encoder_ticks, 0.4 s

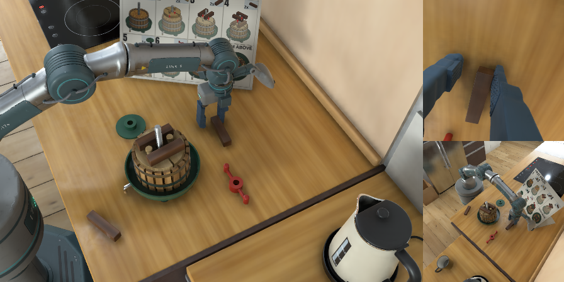R joints -5 57 48 0 75 86, 763 64 16, -1 0 -100, 99 15 -1, 46. Torso joints 113. Base. Camera 520 -807 1166, 14 56 -81, 97 -24 1
1992,2696,2597,2051,2902,3030,46,113,0,0,2048

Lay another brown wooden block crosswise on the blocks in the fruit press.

1993,2697,2594,2051,2904,3029,6,113,0,0,2048
